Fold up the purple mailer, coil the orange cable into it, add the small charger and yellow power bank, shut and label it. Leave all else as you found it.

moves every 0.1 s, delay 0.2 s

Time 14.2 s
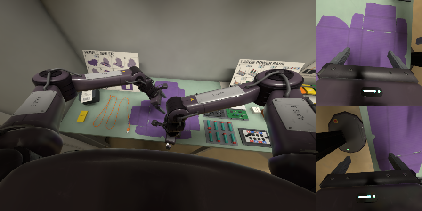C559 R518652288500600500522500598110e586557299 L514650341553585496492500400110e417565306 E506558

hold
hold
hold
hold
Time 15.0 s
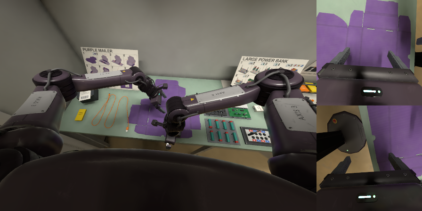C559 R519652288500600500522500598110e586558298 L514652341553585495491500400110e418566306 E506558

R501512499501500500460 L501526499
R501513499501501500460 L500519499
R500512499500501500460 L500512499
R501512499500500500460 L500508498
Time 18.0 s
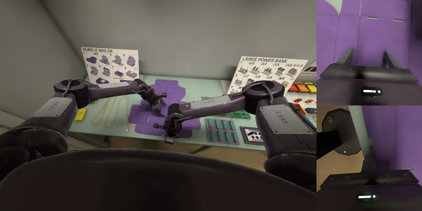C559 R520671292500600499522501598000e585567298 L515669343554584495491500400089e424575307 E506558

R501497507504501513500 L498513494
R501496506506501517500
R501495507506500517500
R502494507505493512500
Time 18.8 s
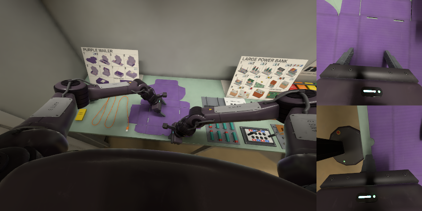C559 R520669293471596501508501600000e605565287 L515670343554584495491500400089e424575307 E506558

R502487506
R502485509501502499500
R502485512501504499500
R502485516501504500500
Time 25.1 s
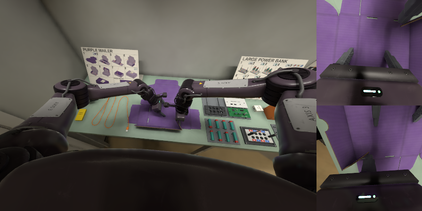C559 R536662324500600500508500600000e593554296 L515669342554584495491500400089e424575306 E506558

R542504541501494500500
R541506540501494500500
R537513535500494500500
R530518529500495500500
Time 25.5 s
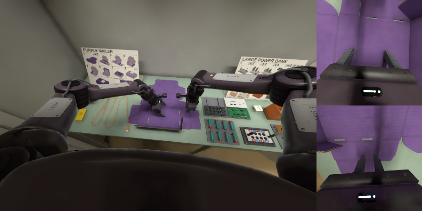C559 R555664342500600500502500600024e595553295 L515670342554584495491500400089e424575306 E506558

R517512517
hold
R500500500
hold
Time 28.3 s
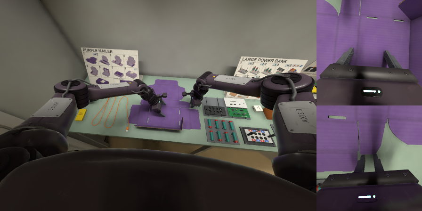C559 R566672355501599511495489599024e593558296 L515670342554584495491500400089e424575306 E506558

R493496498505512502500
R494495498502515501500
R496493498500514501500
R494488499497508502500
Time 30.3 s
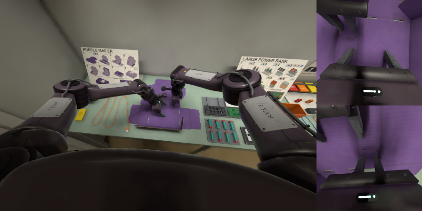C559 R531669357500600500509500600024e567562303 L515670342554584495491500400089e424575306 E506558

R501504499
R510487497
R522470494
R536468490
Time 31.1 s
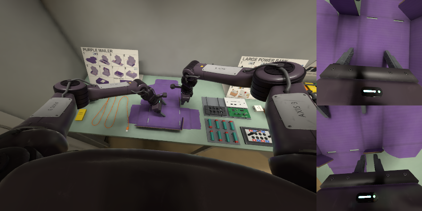C559 R547658352500600501509499600024e584553300 L515669342554584495491500400089e424575306 E506558

R542507468
R539509465
R537512464
R532518467
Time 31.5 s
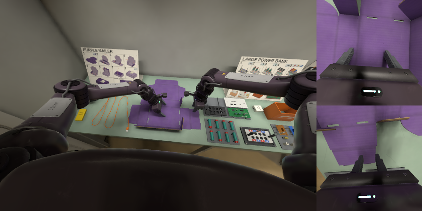C559 R567661338500600501509499600034e603551290 L515670342554584495491500400089e424575306 E506558

R525523473
R514516485
hold
R500500500
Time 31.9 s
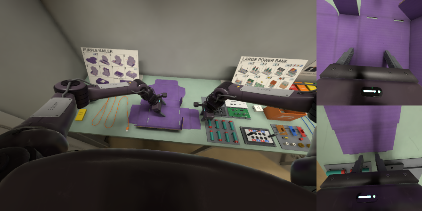C559 R579669326500600500509499600034e614553280 L515670342554584495491500400089e424575306 E506558

hold
hold
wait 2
R500499501
hold
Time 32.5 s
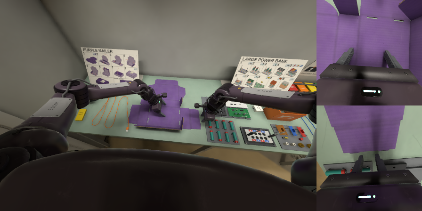C559 R580669325500600500509499600034e615553279 L515670342554584495491500400089e424575306 E506558

hold
hold
R499504500
R499508500
R499508500
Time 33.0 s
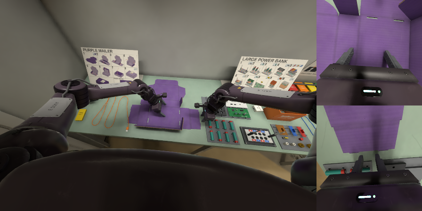C559 R580669326500600501509499600034e615553279 L515670342554584495491500400089e424575306 E506558

R499505499500499500500
R499503499500497500500
R497501500500495500500
R494501501500494500500
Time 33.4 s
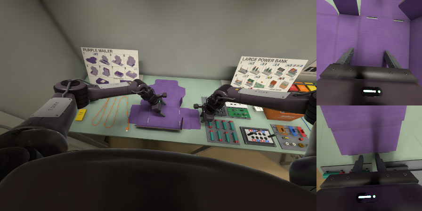C559 R579672326500600500508500600034e614555280 L515670342554584495491500400089e424575306 E506558

R491501501500495500500e497506502
R492501501
R493501501501499501500
R493499501504499501500
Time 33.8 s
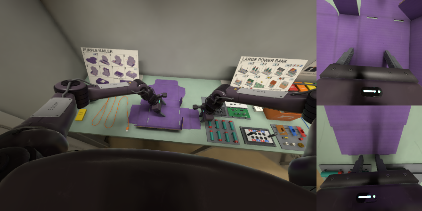C559 R578672326501600500501500600034e613556281 L514670342554584495491500400089e424575306 E506558

R493496501508499501500
R493494501510499502500
R493493501511500502500
R492493500508503501500
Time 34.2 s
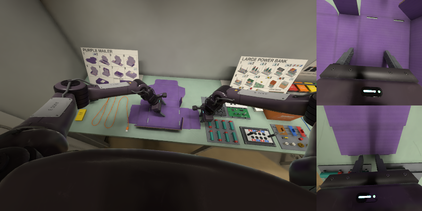C559 R578672326502600506501494600034e615556279 L514670342554584495491500400089e424575306 E506558

R492493500505507501500
R493491500502509502500
R494487499500509502500
R492480500497505502500
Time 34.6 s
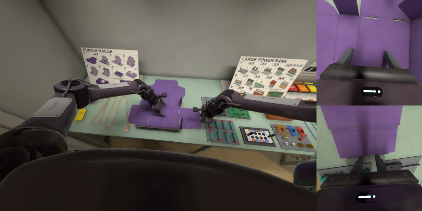C559 R577669326503598517507483598034e619555274 L514670342554584495491500400089e423575306 E506558

R488473501495501502500
R483469502494499502500
R479468502493499502500e491485514
R474470502494498502500
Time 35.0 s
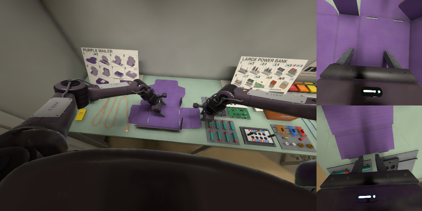C559 R576661326503599513515487598034e619552274 L514670342554584495491500400089e424575306 E506558

R470474503495498501500
R465479503495497501500e481490522
R462484504496496501500e476491524
R460488504e475494523 Le505503501
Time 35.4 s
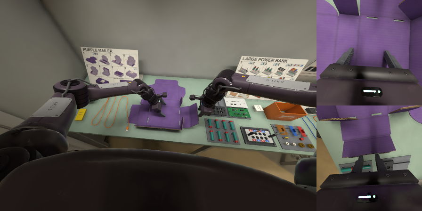C559 R566648327501600504512496599034e615546280 L515669342554584495491500400089e424575306 E506558

R458492503e474497522
R459497503
R461500504500500501540
R465491505500500504540
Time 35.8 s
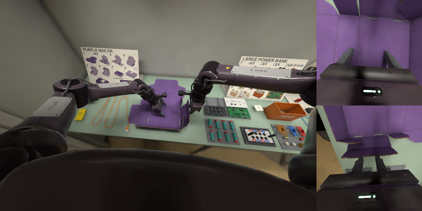C559 R550643328501600500509499600034e605544289 L515670342554584495491500400089e424575306 E506558

R467483507501500509540 L498511495
R467499511501500519540 L499503497
R466523514502500527528 L499491499500500502500
R473538511502500521500 L491472500
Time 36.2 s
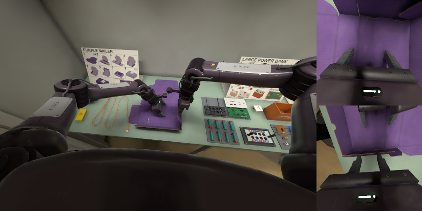C559 R534639330495600501509500600052e597545294 L515670342554584495491500400089e425575306 E506558

R481545507501500510500e490530503 L482456499501500502460
R482547502e481525508 L473455487501500510460
R484545500501500501500e479524508 L470461474501500519460
R492534499 L468470465502500524500
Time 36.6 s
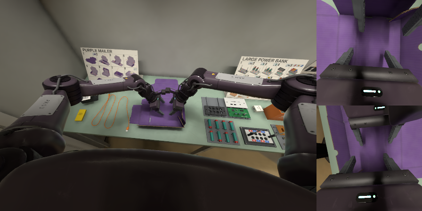C559 R521653335467594502508501600080e598557292 L510659341552586495492500400090e417569305 E506558

R499522499 L467478461502501525500
R502514498 L464489459501501521460e501483503
R502510498 L462497458501500516460e496488499
R500508498 L462503457501500514460e493490498
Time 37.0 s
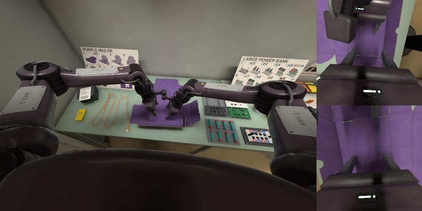C559 R517667335466594503508500600080e593564294 L497645328523597498492500400065e414557306 E506558

R500507497 L465507457501500512464e497489500
R506507496 L473514455500500507500e498490500
R511507495 L482518456e497499498
R517507495 L492512472e498502499
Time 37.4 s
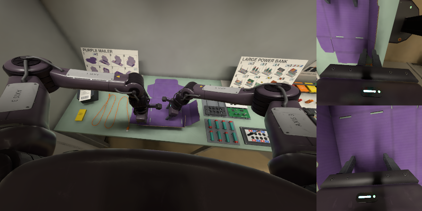C559 R517671336466594503508500600080e592566294 L481647310502600500492500400007e411552306 E506558

R520507496 L499503489e500501500
R522507496 Le502501500
R522507496
R522507495
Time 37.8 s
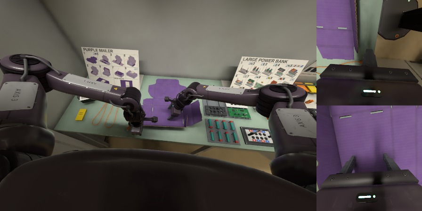C559 R522670335465594503508500600080e596566293 L477651298500600500492500400000e411551306 E506558

R520508495
R515510495
R509511495
R507512495 L501500500
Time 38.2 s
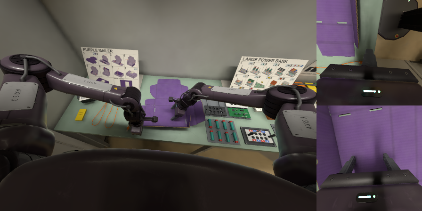C559 R527670335465594503508500600080e599565291 L477651298500600500492500400000e411551306 E506558

hold
hold
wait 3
L503500500
hold
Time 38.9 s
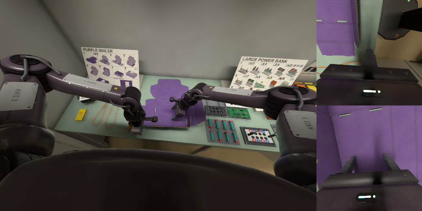C559 R528670335464593503508500600080e600565290 L477651298500600500492500400000e411552306 E506558

hold
hold
L505515500500497500500
L508530500500495500500
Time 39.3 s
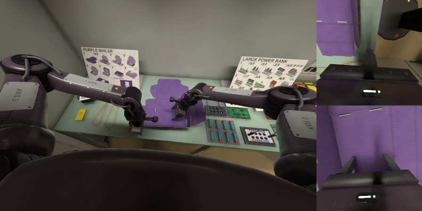C559 R528670335464593503508500600080e600565290 L477651298500600500492500400000e411552306 E506558

L507532501500496501500
L504526504
L502517509
L501509516
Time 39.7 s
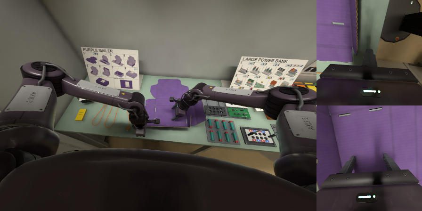C559 R528670335464593503508500600080e600565290 L480663299499600499497499400000e415558307 E506558

L501503521
L502501523e501496502
L502497524e503493503
L503492524e503492503
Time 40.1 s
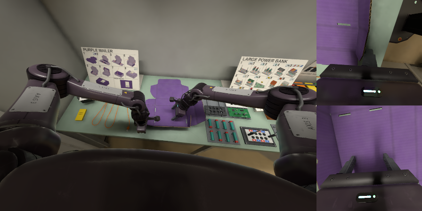C559 R528670335464593503508500600080e600565290 L480667306499600499497499400000e416560307 E506558

L508489525e509492505
L515489526
L523489524
L529491518
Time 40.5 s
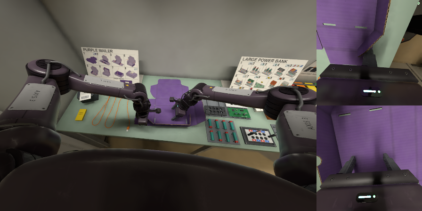C559 R528670335464593503508500600080e600565290 L482664317499600499497499400000e419557309 E506558

L532494511
L532497504
L531500497
L529503492
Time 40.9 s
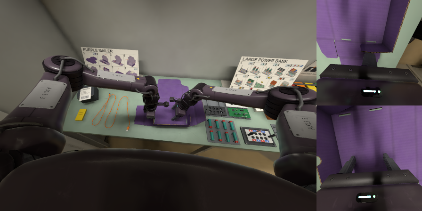C559 R528670335464593503508500600080e600565290 L494660324499600499497499400000e429557312 E506558

L525505487e522505502
L521506482e518505501
L515507481e513506500
L509507482
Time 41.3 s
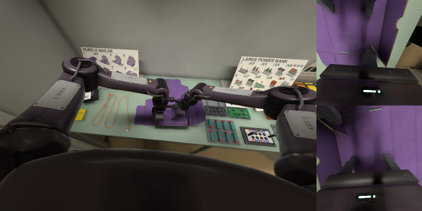C559 R528670335464593503508500600080e600565290 L505662320499600499497499400000e440559314 E506558

L505505488
L501502497
L489496519
L477491540500500500524
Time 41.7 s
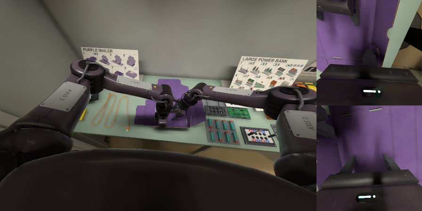C559 R528670335464593503508500600080e600565290 L509664314499600500497500400000e444561314 E506558

L468492548
L464497546500501500500
L463501545500504500500
L463503545500506500500e489493499
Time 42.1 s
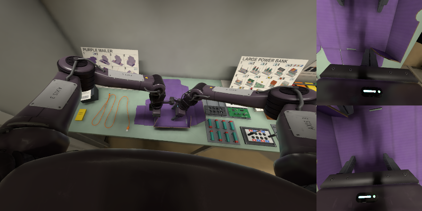C559 R528670335464593503508500600080e600565290 L498662330499600499497499400008e437558314 E506558

L463504546500506500500e494494499
L465505545501505500500e499498500
L468512540501505500500
L474517533500505500500
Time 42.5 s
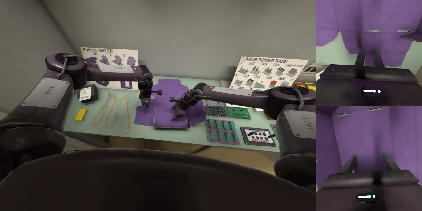C559 R528670335464593503508500600080e600565290 L482664350500600499488499401024e431555313 E506558

L486512518
L497504506
hold
hold
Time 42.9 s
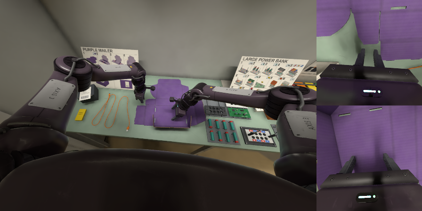C559 R528670334464593503508500600080e600565290 L472669362500600499483499401024e434558313 E506558

hold
hold
L502504499
L502508498
L502507498
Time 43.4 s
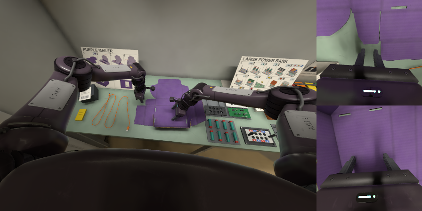C559 R528670335464593503508500600080e600565290 L472669362500600499483499401024e434558313 E506558

L503504500
L503502499
L504501499
L508501499
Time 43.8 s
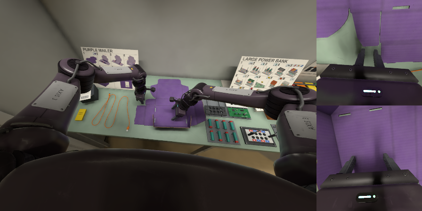C559 R528670335464593503508500600080e600565290 L473672362500600499483499401024e435560313 E506558

L512501498
L509501498
L506501498501501500500
L506499498506501499500
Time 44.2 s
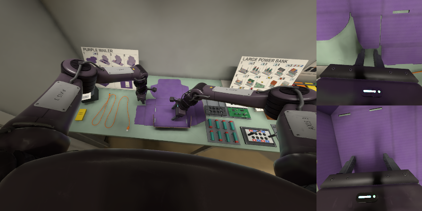C559 R528670335464593503508500600080e600565290 L475672362499600500484500401024e437561313 E506558

L506497498511501497500
L506496499514501496500
L506495498514500496500
L507495498510494497500
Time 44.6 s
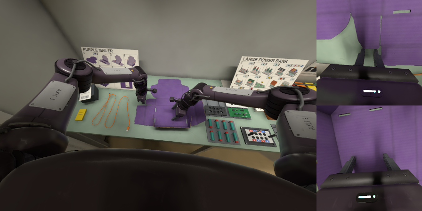C559 R528670335464593503508500600080e600565290 L475671362500600509483509402024e432559313 E506558

L507495497504488498500
L506494496501485499500
L504492496500486499500e505499502
L505488498497492499500
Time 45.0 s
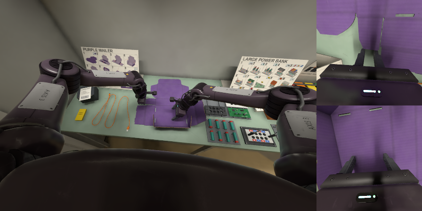C559 R528670335465593503508500600080e601565290 L476669362501597524493524403024e425559311 E506558

L507484498493499499500
L512480499491503499500
L517478500490504500500
L527479500489505500500
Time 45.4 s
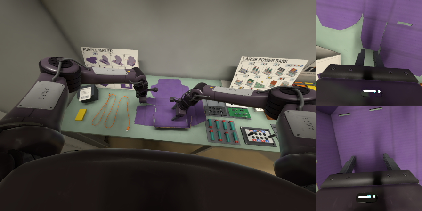C559 R528670335464593503508500600080e600565290 L476665361498598519506519402024e426557312 E506558

L536482500490506500500
L540490499493504500500
L540498499495501500500
L537507498
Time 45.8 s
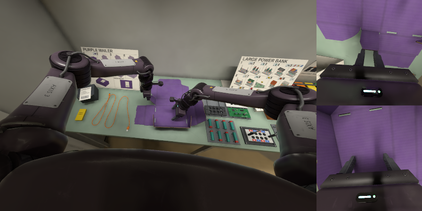C559 R528670335464593503508500600080e600565290 L487656361499600504498504400024e438554314 E506558

L534513498
L528519499
L521522499
L514522499
